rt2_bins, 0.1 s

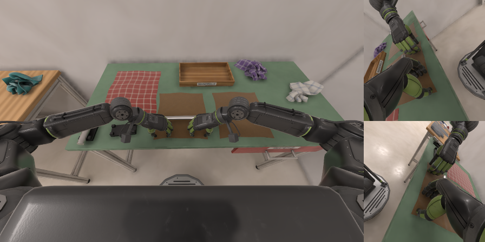R 342 -83 866, 0 3 -100, 9 100 3, 44, tips 16 17 124, 21 76 125, 4 76 125, -12 77 122, -28 79 109. L 339 97 866, 0 -2 -100, -9 100 -2, 44, tips 15 -18 125, 21 -77 125, 4 -76 125, -13 -77 121, -27 -78 109. Base. Head 0 58. Camera 90 0 1389, 53 0 -85, 0 -100 0

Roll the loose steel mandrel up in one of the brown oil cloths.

0 128 129 128 128 128 128 165 128 128 128 128 128 128 128 128 128 128 128 128 128 128 128 128 127 128 128 128 128 169 128 128 128 128 128 128 128 128 128 128 128 128 128 128 128 128 128 128 128 128
